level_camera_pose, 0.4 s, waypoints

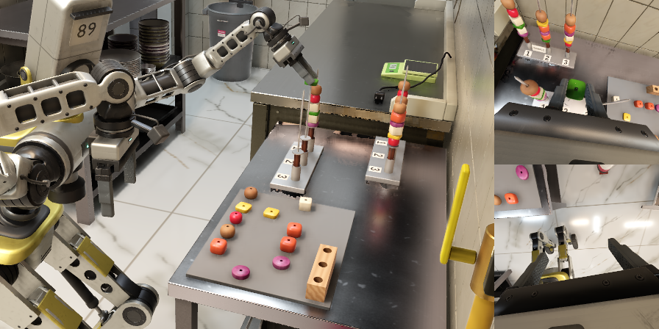R -204 536 902, 0 100 0, -14 0 -99, 110. L 204 524 1549, 69 69 -21, -29 0 -96, 33. Base. Camera 812, 2 46 89, 100 -5 0
R449634475500600500486500401110 L551631637569569479471500404033 B500500500

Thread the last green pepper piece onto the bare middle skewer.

R449634476500600500486500401110 L551636637568570479471500404029
